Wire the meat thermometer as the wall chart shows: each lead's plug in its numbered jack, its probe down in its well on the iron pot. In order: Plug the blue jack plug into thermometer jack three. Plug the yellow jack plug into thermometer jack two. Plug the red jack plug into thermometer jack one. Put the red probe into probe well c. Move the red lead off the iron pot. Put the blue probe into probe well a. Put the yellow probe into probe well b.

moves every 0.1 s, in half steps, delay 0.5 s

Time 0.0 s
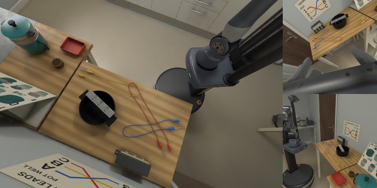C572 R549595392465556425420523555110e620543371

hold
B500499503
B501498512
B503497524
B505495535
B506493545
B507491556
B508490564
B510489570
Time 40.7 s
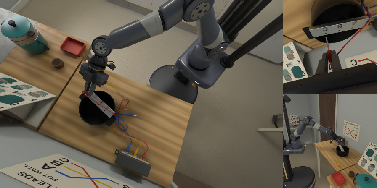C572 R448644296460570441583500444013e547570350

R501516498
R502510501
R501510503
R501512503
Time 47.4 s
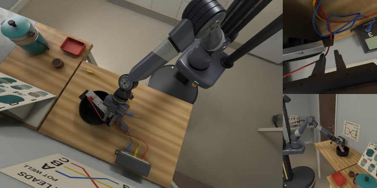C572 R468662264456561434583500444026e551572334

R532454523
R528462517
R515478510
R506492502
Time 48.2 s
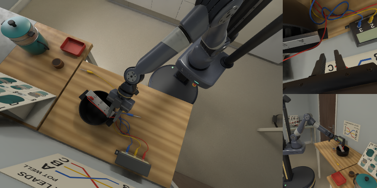C572 R476651269455560434583500444026e560563339

R543484506487504463500
R548502504488506448500
R547512506491508441500
R543516506496508440500
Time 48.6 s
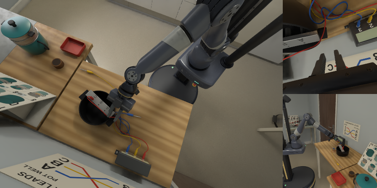C572 R476651269456561434583499444026e560563339

R539518505502510441500
R536520506508512441500
R534522507515514441500
R531524508520516443500
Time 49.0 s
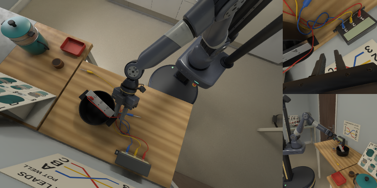C572 R486649270476567429573465442026e562561342

R529524507525516448500
R527524508530518452500
R524526510535520454500
R524528510540520458500
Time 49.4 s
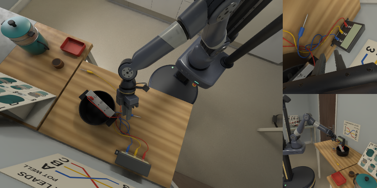C572 R493653270498574433550442435026e559563341

R520530510543522463500
R519532512545524468500
R515534510547524473500
R513536510548524476500
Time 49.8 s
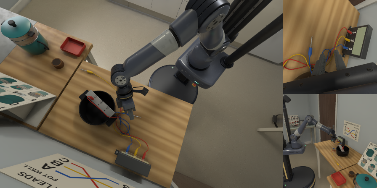C572 R499658272521582447517444419026e554568337

R510538508539518483500
R505536509526512489500
R504520506513506494500
hold
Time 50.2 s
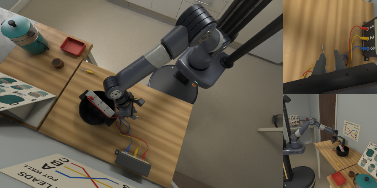C572 R503665274537588471490472404026e549576331

R502498501
hold
R502504501
R507520498
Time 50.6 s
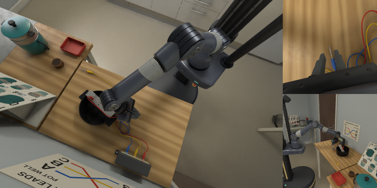C572 R505674276546588489476500403026e544588324

R514540497
R519548497
R518544498500498500500
R515532500
R511524500
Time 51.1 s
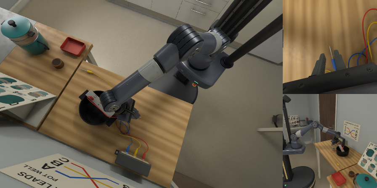C572 R505674276546588489476500403026e544588323

R506512500
hold
hold
R502498501500500500474
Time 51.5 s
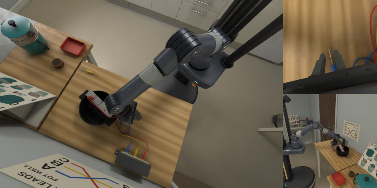C572 R508684275546588490477500403026e543591321

hold
hold
hold
hold
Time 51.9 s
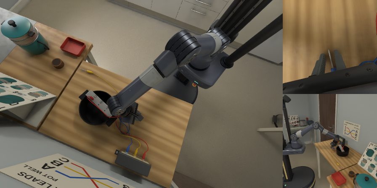C572 R509687275546588490477500403026e543591321

hold
hold
hold
R513498499497506501500
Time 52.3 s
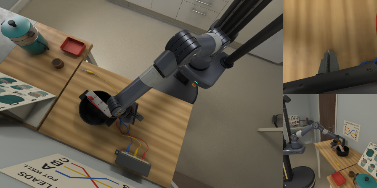C572 R509687275546588490477500403003e543591321

R529496498497514501500
R539496498500518500500
R544496498500520500500
R546498499500520500500
R546498499500520500500
R539500500500518500500
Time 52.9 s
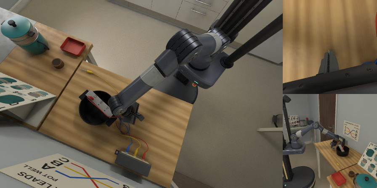C572 R511687274545588487474499403002e544590321

R530500501500514500500
R515500500
hold
hold
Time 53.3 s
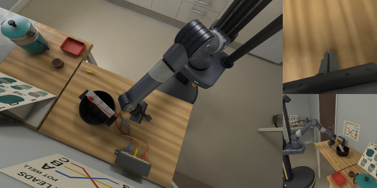C572 R521686273543588481460500408002e549582322

hold
R501498503500500500523
hold
hold
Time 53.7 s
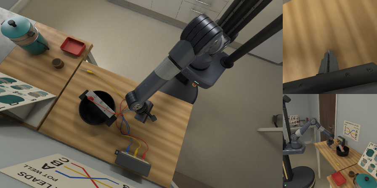C572 R526687273541588478453500412002e552578323

hold
hold
hold
hold
hold
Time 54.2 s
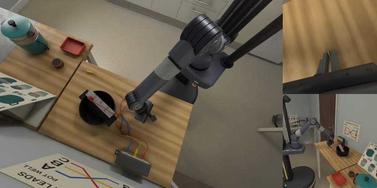C572 R526687273541588478453500412014e552578323

R490494504497498497500
R477490508497496492500
R467490513496494490500
R465492512496492490500
R464498514496492490500
R465502512496492490500
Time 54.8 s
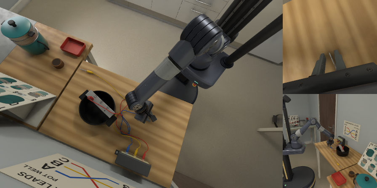C572 R526686273542588478453500412025e552578323

R470506510496492490500
R477506508495494491500
R487504506
hold
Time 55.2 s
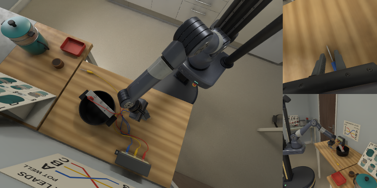C572 R518685275549584477457500410025e545584325

hold
R501498503500500500474
hold
hold
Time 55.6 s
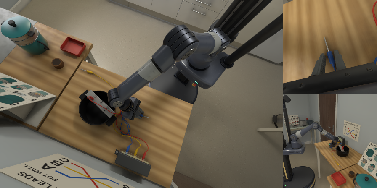C572 R512686277556580477462500408025e540591325

hold
hold
hold
R497476501494498504500
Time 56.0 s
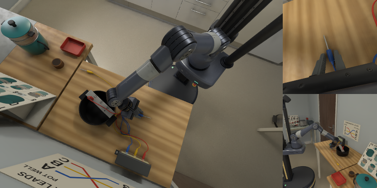C572 R512686277556580477462500408019e540591325

R495450502485496511500
R490434503472490521500
R487432501460482529500
R482434502454478535500
R480440503457478539500
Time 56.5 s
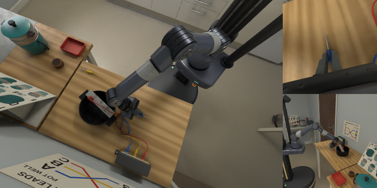C572 R512686277556580477462499408013e541590326

R477444504460480542500
R474448505463480544500
R471452508468480548500
R470454510471482551500
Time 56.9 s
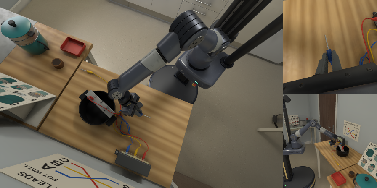C572 R509672277544581462474471408013e547576333

R468456511474482554500
R465456512480482557500
R463458511484484556500
R460460514488484558500
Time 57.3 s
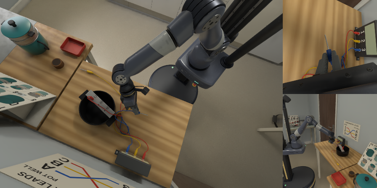C572 R504661278525579444502442419013e554566341

R457462517494486560500
R454462518497486561500
R451462519502488559500
R444466521509490559500
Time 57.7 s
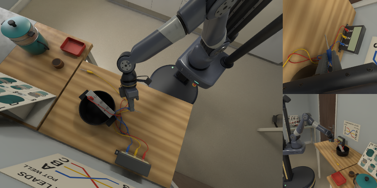C572 R496651280502574433538437432013e561560346

R432478520513492559500
R425496515515492555500
R441516502512494535500
R464530492507496516500
